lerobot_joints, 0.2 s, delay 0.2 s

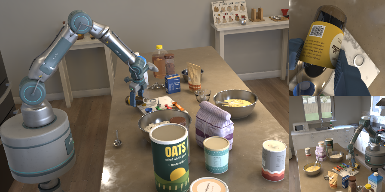R joints -17 38 104 40 38 25, 551 256 75, -1 40 -91, 65 70 30, 61. Torso joints 272. Base. Camera 593 -1586 853, -1 92 -39, 99 -3 -10
{"j1.pos": -16.5, "j2.pos": 38.5, "j3.pos": 104.0, "j4.pos": 39.6, "j5.pos": 37.8, "j6.pos": 25.1, "grip.pos": 67, "t1.pos": 272.1, "forward.pos": 0.0, "left.pos": 0.0, "turn_left.pos": 0.0}

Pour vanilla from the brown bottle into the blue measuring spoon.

{"j1.pos": -14.0, "j2.pos": 42.5, "j3.pos": 101.6, "j4.pos": 45.3, "j5.pos": 43.4, "j6.pos": 19.7, "grip.pos": 56, "t1.pos": 272.1, "forward.pos": 0.0, "left.pos": 0.0, "turn_left.pos": 0.0}
